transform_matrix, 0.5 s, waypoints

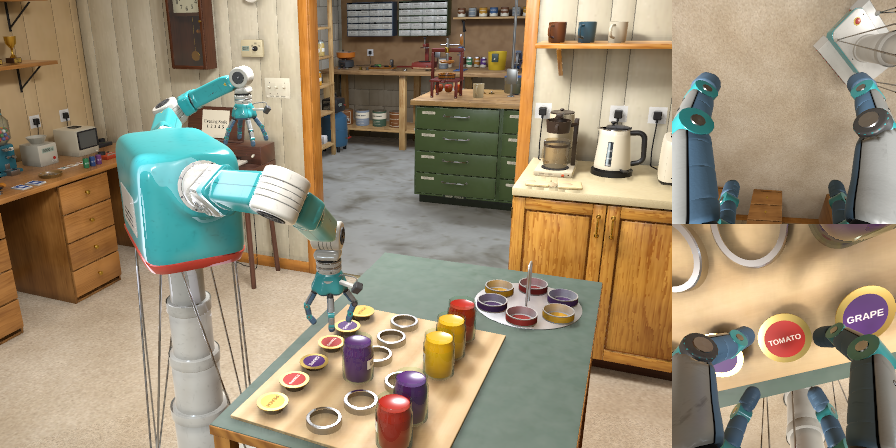R 248 -420 929, 1 0 -100, -91 40 -1, 69, tips 0 -41 123, 41 0 123, 0 41 123, -41 0 123. L 345 439 1204, 0 0 -100, 0 -100 0, 126, tips 0 73 123, 73 0 123, 0 -73 123, -73 0 123. Base. Camera -335 -1674 1645, 41 85 -33, 90 -44 -3
right matrix: -0.404 -0.915 0.010 0.248 -0.915 0.404 0.001 -0.420 -0.005 -0.008 -1.000 0.929; gripper: 0.069; thumb: 0.000 -0.041 0.123; index: 0.041 0.000 0.123; middle: 0.000 0.041 0.123; ring: -0.041 0.000 0.123
left matrix: 1.000 0.000 -0.001 0.345 0.000 -1.000 0.000 0.439 -0.001 0.000 -1.000 1.204; gripper: 0.126; thumb: 0.000 0.073 0.123; index: 0.073 0.000 0.123; middle: 0.000 -0.073 0.123; ring: -0.073 0.000 0.123
base: 0.000 0.000 0.000

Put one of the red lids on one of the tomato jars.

right matrix: -0.403 -0.915 0.010 0.246 -0.915 0.403 0.002 -0.420 -0.006 -0.009 -1.000 0.897; thumb: 0.000 -0.042 0.123
